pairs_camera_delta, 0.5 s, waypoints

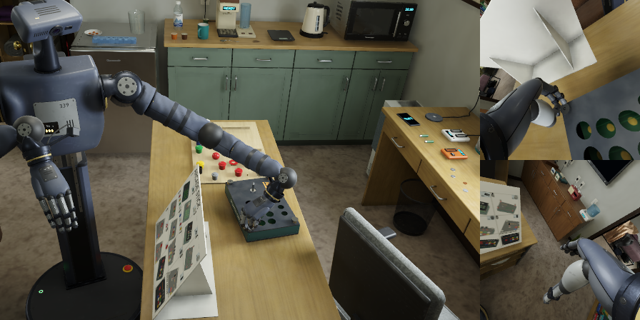R -453 133 1150, -6 83 55, 63 46 -62, 96, tips 15 -12 123, 21 106 124, 4 106 125, -13 107 122, -28 104 102. L 38 232 1570, -7 83 55, 91 -17 38, 0, tips 7 -50 116, 24 -58 124, 6 -55 124, -10 -43 56, -22 -42 51. Base. Camera 1130, 7 -83 -55

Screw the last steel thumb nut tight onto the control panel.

R: position x=+2 y=-1 z=+1 rotation rx=+0.0 ry=+0.5 rz=+0.5 thumb thumb_x=+0 thumb_y=+0 thumb_z=+0 | L: position x=+4 y=-4 z=+3 rotation rx=+0.4 ry=+0.0 rz=-0.3 grip=+46 thumb thumb_x=+7 thumb_y=+37 thumb_z=+8 index index_x=+0 index_y=-20 index_z=+2 middle middle_x=+0 middle_y=-23 middle_z=+2 ring ring_x=+0 ring_y=+3 ring_z=+10 little little_x=+1 little_y=+3 little_z=+8 | base forward=+0 left=+0 turn_left=+0.1
